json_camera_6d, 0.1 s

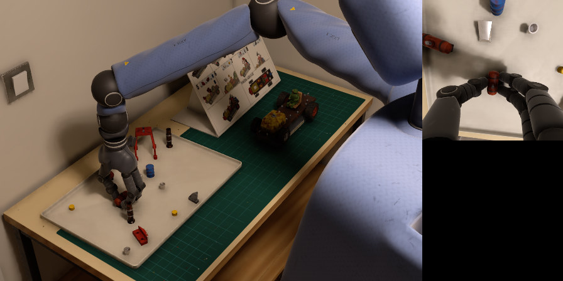R -248 154 1679, 0 81 59, 87 29 -40, 18, tips 0 -21 177, 15 21 178, -15 20 178. Base. Camera 1151, -1 -80 -59
{"arm": {"position": [-0.248, 0.154, 1.679], "rotation": [0.495, -0.514, 0.701, 0.869, 0.293, -0.399], "gripper": 0.018, "thumb": [0.000, -0.021, 0.177], "index": [0.015, 0.021, 0.178], "middle": [-0.015, 0.020, 0.178]}, "base": [0.000, 0.000, 0.000]}

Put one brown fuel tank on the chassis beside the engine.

{"arm": {"position": [-0.248, 0.152, 1.679], "rotation": [0.495, -0.514, 0.701, 0.869, 0.293, -0.399], "gripper": 0.003, "thumb": [0.000, -0.010, 0.174], "index": [0.015, 0.016, 0.177], "middle": [-0.015, 0.012, 0.176]}, "base": [0.000, 0.000, 0.000]}
